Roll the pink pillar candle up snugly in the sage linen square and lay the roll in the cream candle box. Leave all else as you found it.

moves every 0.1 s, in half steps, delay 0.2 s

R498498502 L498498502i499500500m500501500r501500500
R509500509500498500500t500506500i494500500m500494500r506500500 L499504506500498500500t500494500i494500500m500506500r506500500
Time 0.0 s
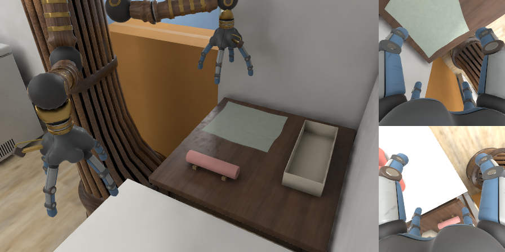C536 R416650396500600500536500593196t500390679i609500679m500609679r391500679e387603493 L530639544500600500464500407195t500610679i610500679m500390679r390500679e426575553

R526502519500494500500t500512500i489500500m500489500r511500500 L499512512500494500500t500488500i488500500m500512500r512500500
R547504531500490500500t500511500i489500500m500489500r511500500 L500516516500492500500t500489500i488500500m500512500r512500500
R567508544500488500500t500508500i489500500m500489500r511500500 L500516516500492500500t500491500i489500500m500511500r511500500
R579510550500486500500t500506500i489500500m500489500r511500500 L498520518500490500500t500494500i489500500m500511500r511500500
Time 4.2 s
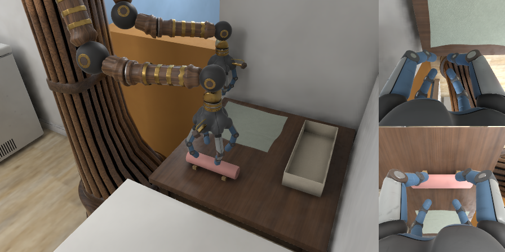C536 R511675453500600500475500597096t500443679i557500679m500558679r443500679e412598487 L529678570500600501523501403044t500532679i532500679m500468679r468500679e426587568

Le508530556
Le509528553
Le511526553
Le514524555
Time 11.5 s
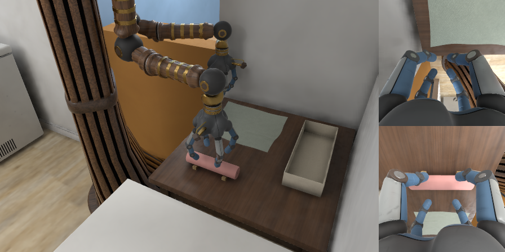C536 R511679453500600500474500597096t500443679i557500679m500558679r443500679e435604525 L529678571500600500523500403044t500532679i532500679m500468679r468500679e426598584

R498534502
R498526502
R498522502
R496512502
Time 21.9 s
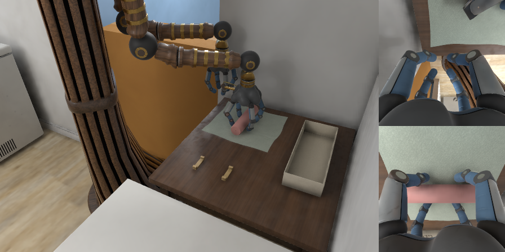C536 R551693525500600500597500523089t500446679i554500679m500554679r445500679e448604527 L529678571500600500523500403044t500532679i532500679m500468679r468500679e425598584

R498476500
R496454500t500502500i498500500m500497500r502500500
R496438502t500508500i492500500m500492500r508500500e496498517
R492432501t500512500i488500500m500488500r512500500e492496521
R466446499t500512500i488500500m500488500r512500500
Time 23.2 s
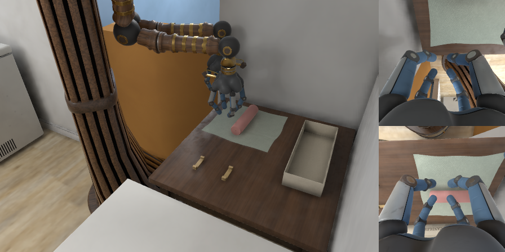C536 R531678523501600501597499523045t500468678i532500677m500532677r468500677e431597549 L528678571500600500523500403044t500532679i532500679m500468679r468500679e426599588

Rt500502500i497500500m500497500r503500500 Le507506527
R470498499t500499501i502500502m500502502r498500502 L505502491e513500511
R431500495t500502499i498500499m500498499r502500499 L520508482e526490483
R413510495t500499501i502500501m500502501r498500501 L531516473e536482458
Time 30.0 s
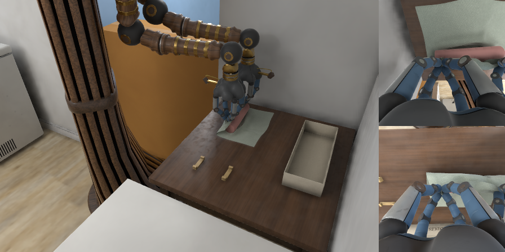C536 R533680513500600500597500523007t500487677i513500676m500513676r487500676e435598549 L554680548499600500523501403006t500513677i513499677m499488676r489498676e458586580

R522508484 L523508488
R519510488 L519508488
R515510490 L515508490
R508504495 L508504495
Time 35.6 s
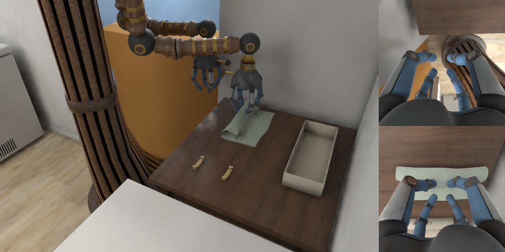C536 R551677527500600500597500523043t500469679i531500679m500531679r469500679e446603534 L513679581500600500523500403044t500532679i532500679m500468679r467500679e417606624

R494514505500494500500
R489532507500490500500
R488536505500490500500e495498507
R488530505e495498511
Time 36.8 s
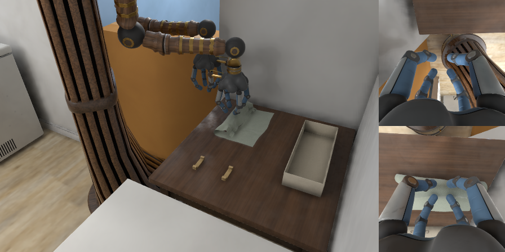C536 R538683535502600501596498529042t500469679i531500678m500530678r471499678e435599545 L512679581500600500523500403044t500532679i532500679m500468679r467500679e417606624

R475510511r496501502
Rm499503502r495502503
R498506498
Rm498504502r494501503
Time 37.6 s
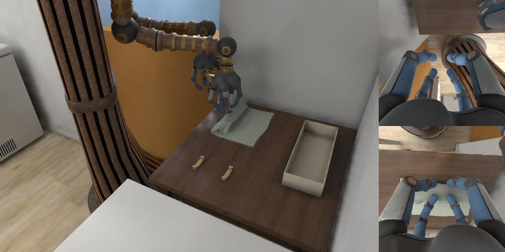C536 R531683538501600500596499529042t500469679i531500678m501529678r471500678e428596551 L512679581500600500523500403044t500532679i532500679m500468679r467500679e417606624

R530502481m499505503r492501504
R532506481m500505502
R530510481r493500503
R528514481r493500503
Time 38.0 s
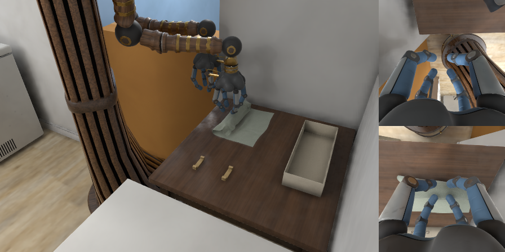C536 R537682535501600500596499529043t500469679i531500678m499530679r469501679e432598548 L512679581500600500523500403044t500532679i532500679m500468679r467500679e417606624

R526516483m501505502e535512470
R527516485r494499502e535510470
R530508483e536512462
R536498480m504502501r502499499e539514452
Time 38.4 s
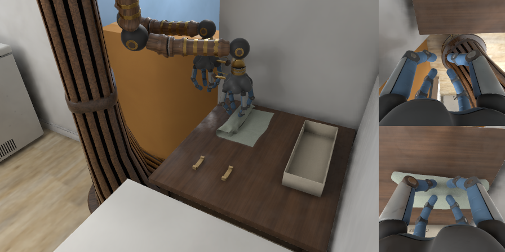C536 R544684532501600500596499529044t500469679i531500678m497532679r465502681e439601542 L512679581500600500523500403044t500532679i532500679m500468679r467500679e417606624

R542490474m502499499r505499497
R542492474i500501501m500497499r506499498e540516418
R536498476i501502501m499497499e538516398
R532504479e537510384
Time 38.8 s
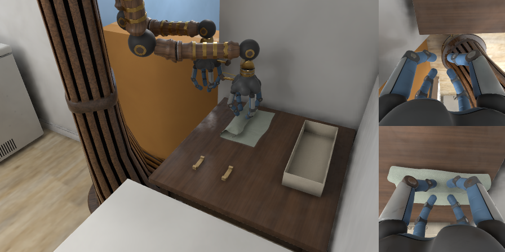C536 R552683528500600500596500529046t500469678i531499678m501534680r466500680e447603532 L512679581500600500523500403044t500532679i532500679m500468679r467500679e417606624

R530510481t500500501m500498499e544504373
R532516479e552494374
R536518478t500498502e556488398
R540524478t500496503
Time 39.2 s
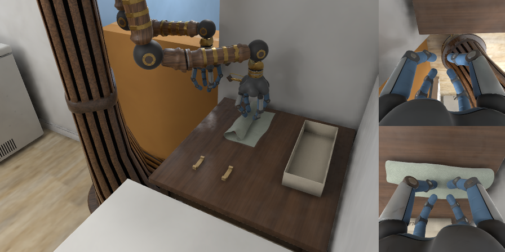C536 R559683523500600500596500529041t500472677i529502677m500532679r469500679e456605508 L512678581500600500523500403044t500532679i532500679m500468679r467500679e417606624

R535520484t500493504i504497503
R519490492t500492504i505497503
R500460500t500496501
R475462513t500501499i500500499
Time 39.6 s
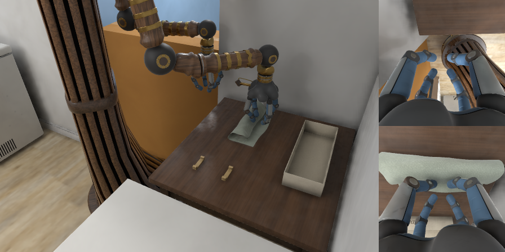C536 R567686519499600500596500529044t500469680i531501680m500531679r469500679e468602490 L513679581500600500523500403044t500532679i532500679m500468679r467500679e417606624

R458480522i499500499
R454490525t500502499
R460492522
R466496520
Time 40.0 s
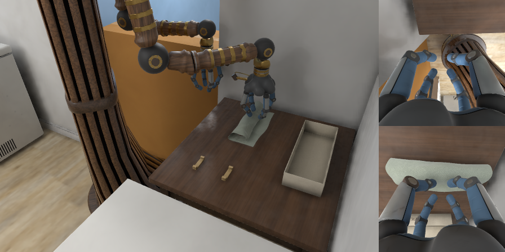C536 R562679522501600501596499529044t500468680i532500679m500531679r469500679e461604496 L512678581500600500523500403044t500532679i532500679m500468679r467500679e417606624

R470498517e469498590
R468500517
R477500510
R488500503
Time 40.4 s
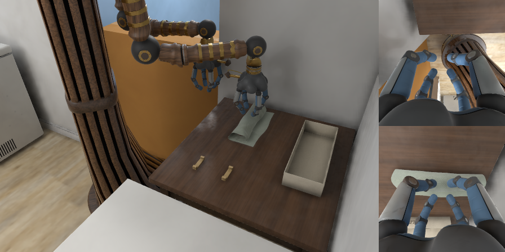C536 R556679525501600501596499529043t500469679i532500679m500531679r469500679e452605519 L513679581500600500523500403044t500532679i532500679m500468679r467500679e417606624

hold
hold
hold
hold
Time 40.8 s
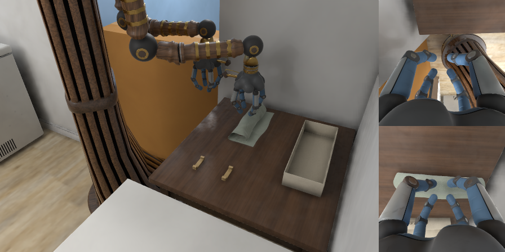C536 R554679526501600501596499529043t500469679i532500679m500531679r469500679e449605525 L512679581500600500523500403044t500532679i532500679m500468679r467500679e417606624

hold
R496498500
hold
hold
R473500515t500502500i498500500m500498500r502500500
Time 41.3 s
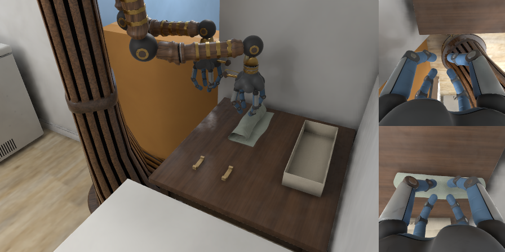C536 R554679526501600501596499529043t500469679i532500679m500531679r469500679e449605525 L512679581500600500523500403044t500532679i532500679m500468679r467500679e417606624

R452504525t500504498i494500498m500495498r505500498
R458518522t500501500i498500500m500499500r501500500
R481530508
R511522493
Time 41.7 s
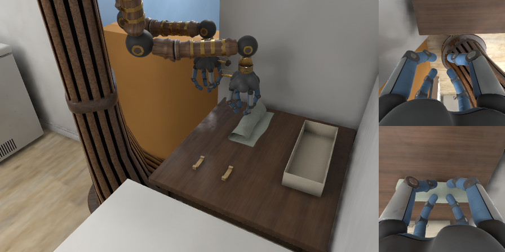C536 R548680529501600501596499529038t500471678i529500679m500528678r472500678e444603532 L513679581500600500523500403044t500532679i532500679m500468679r467500679e417606624

R534504480e537510452
R540496474
R538498476
R530502481r497502501
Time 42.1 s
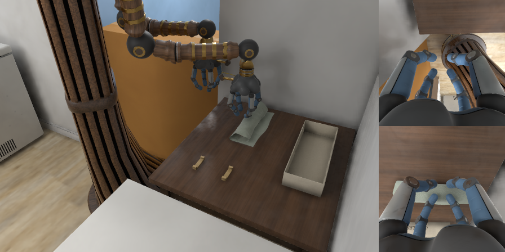C536 R552683528501600500596499529040t500470679i529500679m501529678r472499678e446604530 L512679581500600500523500403044t500532679i532500679m500468679r467500679e417606624

R524508483
R522512484e544498377
R526516481m499503502r496502502e551492386
R530514481r495503503
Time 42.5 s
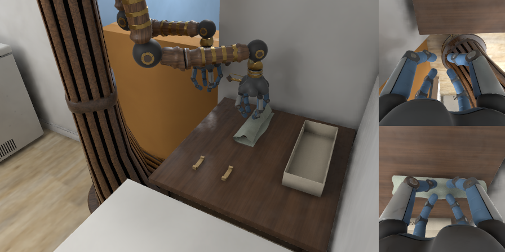C536 R559683524501600499596499529038t500470679i529500679m501528677r472499677e454606512 L512679581500600500523500403044t500532679i532500679m500468679r467500679e417606624

R534508480
R534502480m498505504
R536496480i500501500r500499500
R538496478m501500500r502499499
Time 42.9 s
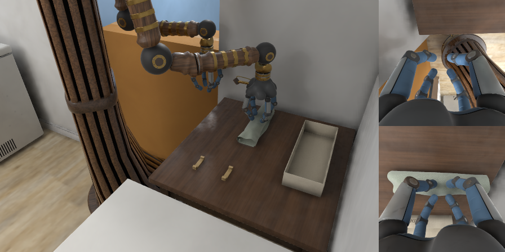C536 R566684519501600500596499529041t500470679i529499679m499530679r469501680e465603493 L513679581500600500523500403044t500532679i532500679m500468679r467500679e417606624

R540502478m501498499r502499499
R540508478i501501500m501498498
R538514480
R538518482
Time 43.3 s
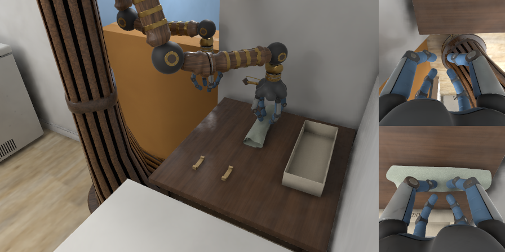C536 R575682515500600500596500529041t500471678i529500678m500531680r470500679e475599484 L512678581500600500523500403044t500532679i532500679m500468679r467500679e417606624

R537522484
R527516491t500496502
R508486497t500494503i504499502
R483464510i504499502e480506496
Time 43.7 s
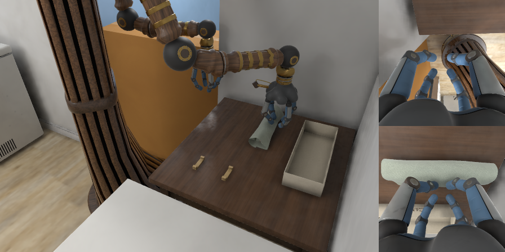C536 R584684510499600500596501529036t500475677i527501677m500530679r470500679e486595480 L513679581500600500523500403044t500532679i532500679m500468679r467500679e417606624

R446468527i502499501
R420486540t500501500i500499500
R412496547t500501499i499500500
R424504544
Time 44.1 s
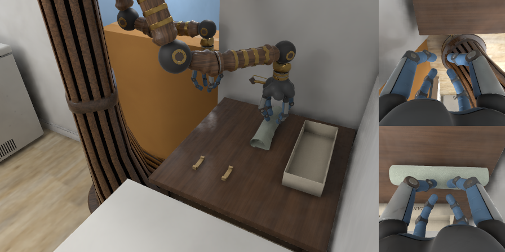C536 R578680513501600501596499529042t500469680i531500679m500530679r470500679e481597480 L513679581500600500523500403044t500532679i532500679m500468679r467500679e417606624

R451520529
R479532512
R513520491
R536502478
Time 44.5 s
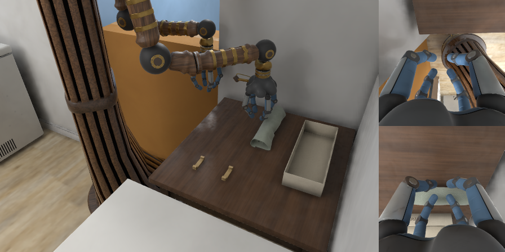C536 R565682520501600501596499529041t500470679i530500679m500530679r470500679e464604493 L512678581500600500523500403044t500532679i532500679m500468679r467500679e417606624

R546494473
R544498476
R542502478
R540508480e555474468
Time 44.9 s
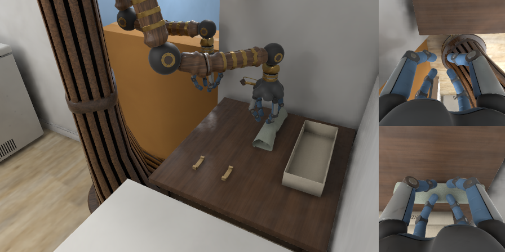C536 R573683516500600500596499529040t500470679i530500679m500529678r472500678e472601486 L513679581500600500523500403044t500532679i532500679m500468679r467500679e417606624

R540516478r496502502e556474472
R536520480t500496500i504500500m498509503r490503503
R525516485t500491500i509500500m497518504r481504504
R511510493t500486500i514500500m498526504r472504504
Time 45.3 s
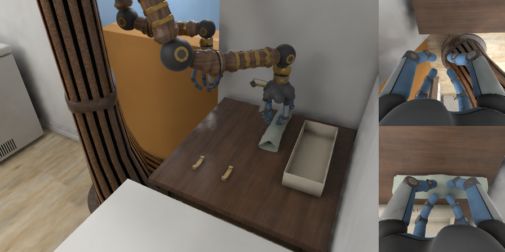C536 R583683511501600500596499529036t500470679i530500679m502525675r476498675e483595480 L512678581500600500523500403044t500532679i532500679m500468679r467500679e417606624

R500508498t500484501i517500500m500534504r465502504
Rt500483500i519500500m502536501r463499501
Rt500483500i519500500m502529499r475498499
Rt500486500i515500500m501509499r493498499
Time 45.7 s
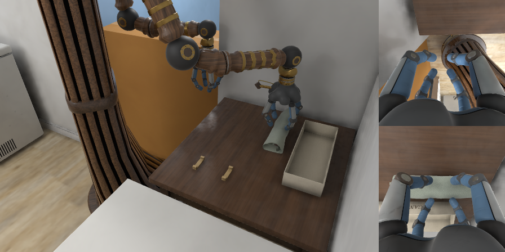C536 R586685509501600500596499529080t500453679i545500679m498553680r446502679e487594478 L513679581500600500523500403044t500532679i532500679m500468679r467500679e417606624

Rt500492500m501497500r504498500
Rm500492501
hold
Rm500497500r502500500
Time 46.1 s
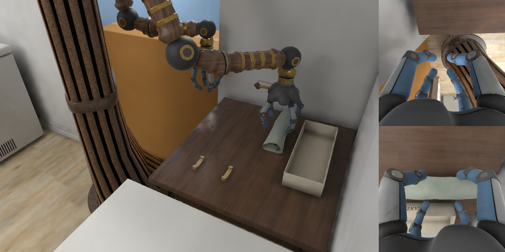C536 R585685510501600501596499529111t500437679i562500679m500567679r434500679e487594478 L512678581500600500523500403044t500532679i532500679m500468679r467500679e417606624

hold
R500498500
R508504495
R515512490500498500500
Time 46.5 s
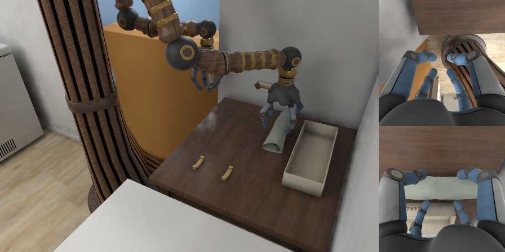C536 R585685509501600501596499529107t500437679i563500679m500563679r436500679e487594478 L513679581500600500523500403044t500532679i532500679m500468679r467500679e417606624

R513520493
R506524495
R500524502
R498520502
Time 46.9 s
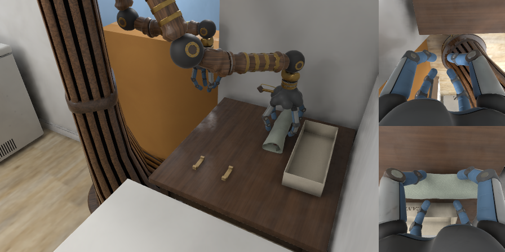C536 R588688508500600501595500530107t500437679i563500679m500563679r436500679e491592478 L513679581500600500523500403044t500532679i532500679m500468679r467500679e417606624

R496510500
R496502500
hold
Rt500504500i496500500m500496500r503500500
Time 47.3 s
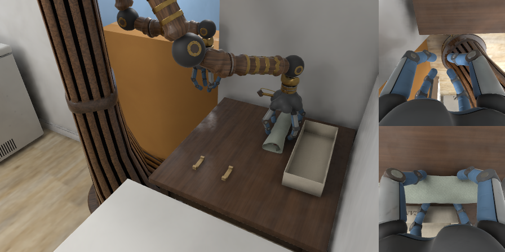C536 R589692508500600501595500530107t500437679i563500679m500563679r436500679e492592479 L513679581500600500523500403044t500532679i532500679m500468679r467500679e417606624

Rt500509500i491500500m500491500r509500500
Rt500512500i488500500m500488500r512500500
Rt500513500i487500500m500488500r512500500
Rt500513500i487500500m500487500r512500500
Rt500512500i487500500m500487500r512500500
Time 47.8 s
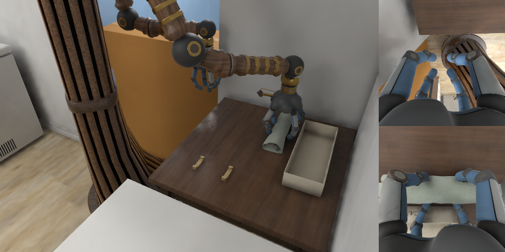C536 R589692508500600501595499530091t500445679i556500679m500556679r443500679e492592479 L513679581500600500523500403044t500532679i532500679m500468679r467500679e417606624

Rt500506500i494500500m500493500r511500500
Rt500502499i493501499m501492499r506499500
Rt500507497i492501497m502492497r507498497
Rt500511496i486502495m502486495r512498495
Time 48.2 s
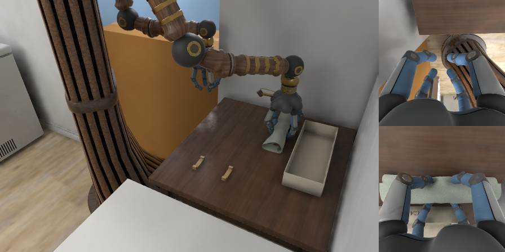C536 R589692508500600501595499530071t500456680i545499680m498546680r453502680e492592479 L513679581500600500523500403044t500532679i532500679m500468679r467500679e417606624

Rt500515495i481502493m502481493r518498493
Rm503481493
hold
hold
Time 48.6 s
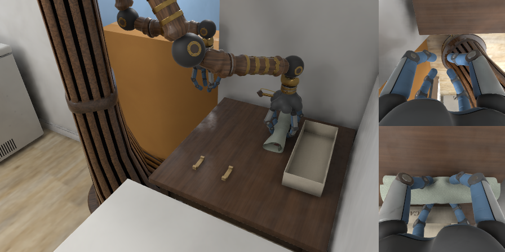C536 R589693508500600501595499530067t500458679i541496679m496544679r455505679e492592479 L513679581500600500523500403044t500532679i532500679m500468679r467500679e417606624

hold
hold
R498492502
hold
hold
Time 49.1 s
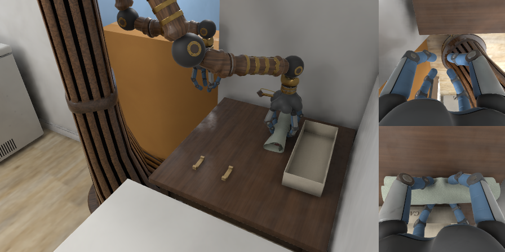C536 R589693508500600501595499530065t500459679i540495678m495543679r456507678e492592479 L513679581500600500523500403044t500532679i532500679m500468679r467500679e417606624

R498492500
R498476500
R498458500
R496444500
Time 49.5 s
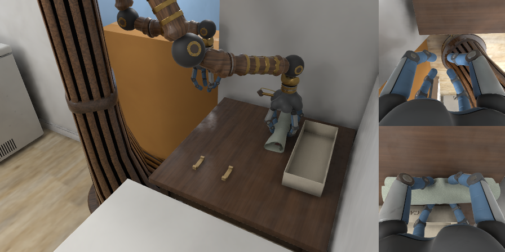C536 R589692508500600501595499530064t500459679i540494678m495543679r456507678e492592479 L513679581500600500523500403044t500532679i532500679m500468679r467500679e417606624

R496436500e498496484
R498434500
R501436494
R507450473
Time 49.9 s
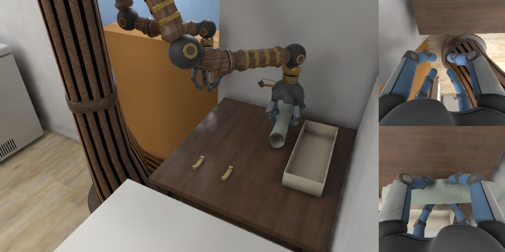C536 R589680508501600501595499530064t500459679i539494678m495542679r456507678e489592477 L513679581500600500523500403044t500532679i532500679m500468679r467500679e417606624

R515464450
R521480432
R526490421500502500500
R528496415e529472465
